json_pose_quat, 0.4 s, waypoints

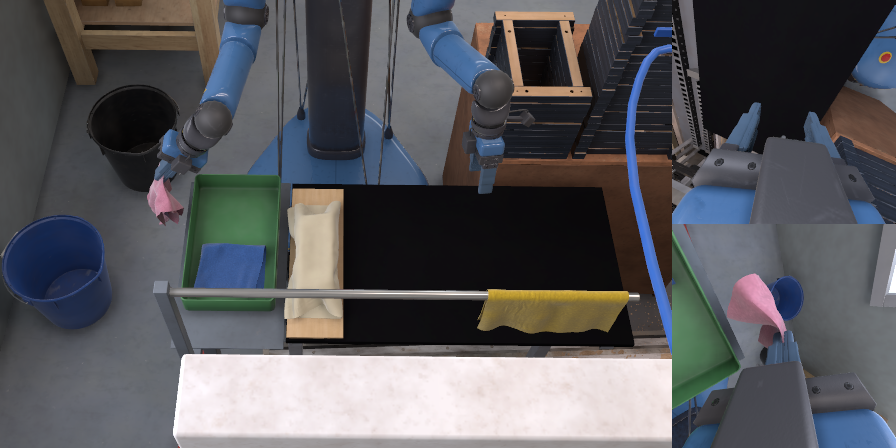R 352 -387 125, 4 -60 -80, -1 -80 60, 3. L 383 305 170, 24 3 -97, -96 -13 -24, 64. Base. Camera 1361 -18 1542, -53 1 -85, 0 100 1
{"right": {"position": [0.352, -0.387, 0.125], "rotation": [0.316, 0.949, 0.002, 0.020], "gripper": 0.003}, "left": {"position": [0.383, 0.305, 0.170], "rotation": [0.092, -0.747, 0.653, -0.082], "gripper": 0.064}, "base": [0.000, 0.000, 0.000]}

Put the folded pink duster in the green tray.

{"right": {"position": [0.352, -0.393, 0.124], "rotation": [0.201, 0.979, 0.002, 0.026], "gripper": 0.000}, "left": {"rotation": [0.092, -0.747, 0.654, -0.082]}}
